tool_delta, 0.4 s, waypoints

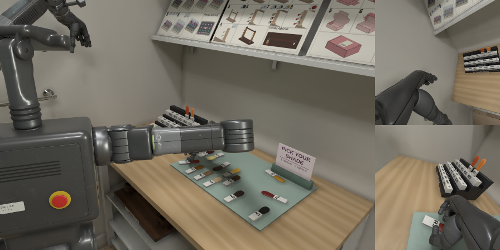R 13 616 1056, -33 94 -6, -27 -3 96, 16, tips 17 25 107, 17 69 108, 6 43 74, -10 40 66, -21 39 60. L -421 141 1094, 1 100 8, -20 8 -98, 96, tips 15 12 123, 21 -106 124, 4 -106 125, -13 -107 122, -28 -104 102. Base. Camera 650, 1 39 92, 100 -3 0

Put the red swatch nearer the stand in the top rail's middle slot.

R492499526501501501501t500500500i501500500m500500500r500500500l500500500 L499500500 B500500500
